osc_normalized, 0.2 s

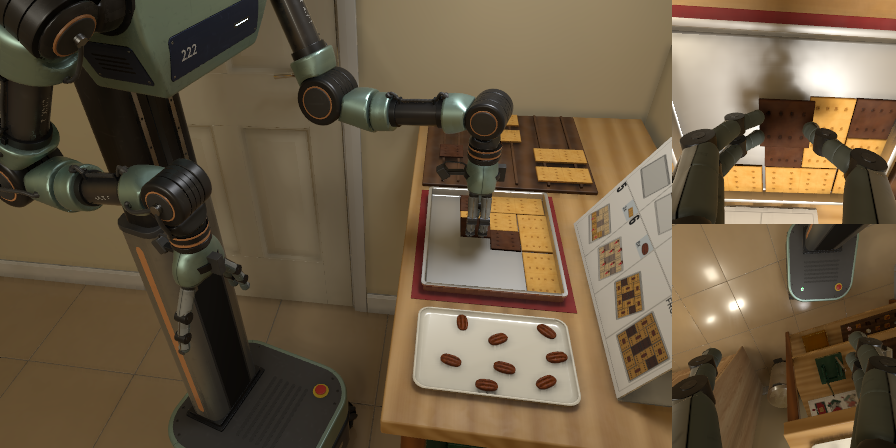R 203 -241 98, 0 0 -100, 0 100 0, 126, tips 0 -75 146, 12 74 147, -12 74 147. L 521 192 56, 0 0 -100, -27 96 0, 39, tips 0 28 146, 12 -28 146, -12 -28 146. Base. Camera 673 -659 728, -38 68 -62, 90 44 -6

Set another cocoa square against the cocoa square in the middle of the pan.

[0.000, 0.000, 0.000, 0.000, 0.000, 0.000, -1.00, 0.000, 0.000, 0.000, 0.000, 0.000, 0.000, 0.000, 0.000, 0.000, 0.006, -0.001, -0.050, 0.001, 0.002, -0.028, 0.62, 0.000, 0.000, 0.000, 0.000, 0.000, 0.000, 0.000, 0.000, 0.000, 0.000, 0.000, 0.000]
